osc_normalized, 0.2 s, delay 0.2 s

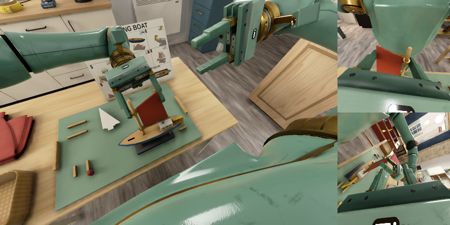R 343 -193 349, 1 97 -26, 27 24 93, 50. L 349 -51 251, -94 -5 -33, 2 98 -20, 86. Base. Camera 167 -31 488, 48 -23 -84, -44 -90 0

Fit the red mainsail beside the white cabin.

[0.000, 0.000, 0.000, 0.000, 0.000, 0.000, 0.10, 0.003, -0.003, -0.019, 0.013, -0.006, 0.000, -0.38, 0.000, 0.000, 0.000]
